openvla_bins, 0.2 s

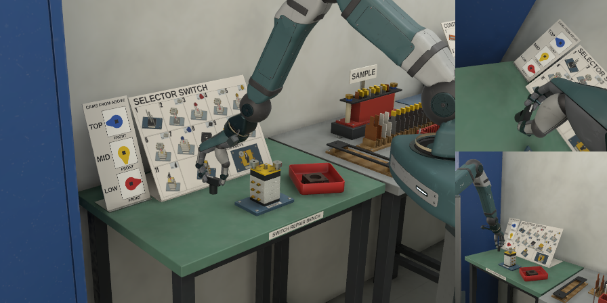R -37 68 1645, 0 94 35, -83 -20 52, 33, tips 14 21 125, 24 67 126, 6 70 126. Base. Camera 757, 0 -93 -36

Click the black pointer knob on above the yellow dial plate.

154 104 134 128 141 131 46 128 129 127 128 128 128 128 128 128 128 128 128
